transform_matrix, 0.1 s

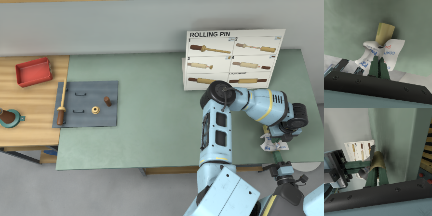R 412 118 41, 71 68 -18, -5 -20 -98, 7. L 437 144 67, -13 -14 -98, 69 -73 1, 3. Base. Camera -76 362 1097, 29 23 -93, 63 -78 0
right matrix: 0.698 -0.055 0.714 0.412 -0.708 -0.204 0.676 0.118 0.109 -0.977 -0.181 0.041; gripper: 0.007
left matrix: 0.714 0.688 -0.129 0.437 0.675 -0.725 -0.136 0.144 -0.187 0.010 -0.982 0.067; gripper: 0.003
base: 0.000 0.000 0.000

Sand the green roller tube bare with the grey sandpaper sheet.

right matrix: 0.700 -0.078 0.709 0.414 -0.709 -0.190 0.679 0.119 0.082 -0.979 -0.188 0.042; gripper: 0.022
left matrix: 0.714 0.687 -0.137 0.412 0.673 -0.727 -0.139 0.121 -0.195 0.007 -0.981 0.068; gripper: 0.006
